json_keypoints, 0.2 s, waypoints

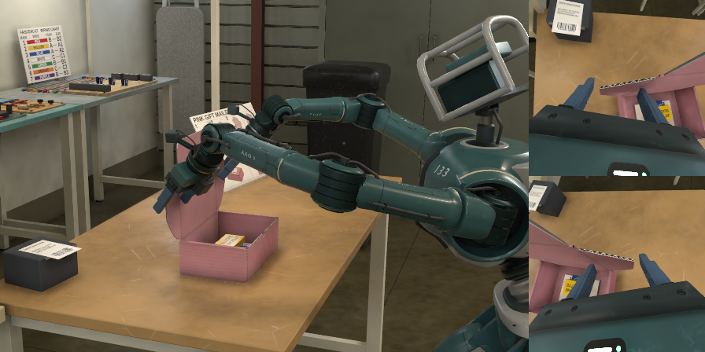R 639 -208 179, 64 11 -76, 15 -99 -2, 76. L 698 95 182, 56 -31 -77, -47 -88 2, 77. Base. Camera 308 1660 660, 12 -96 -25, -99 -12 1
{"right": {"points": [561.4, -222.1, 270.3, 631.4, -160.8, 180.5, 645.8, -255.9, 178.4]}, "left": {"points": [631.2, 132.4, 274.0, 675.1, 52.2, 182.5, 721.0, 137.4, 181.0]}, "base": [0.0, 0.0, 0.000]}

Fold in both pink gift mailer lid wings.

{"right": {"points": [568.8, -214.0, 263.6, 638.2, -152.2, 173.7, 653.1, -247.2, 171.3]}, "left": {"points": [633.8, 122.0, 267.7, 677.6, 42.3, 175.7, 722.7, 127.9, 173.9]}, "base": [0.0, 0.1, 0.000]}
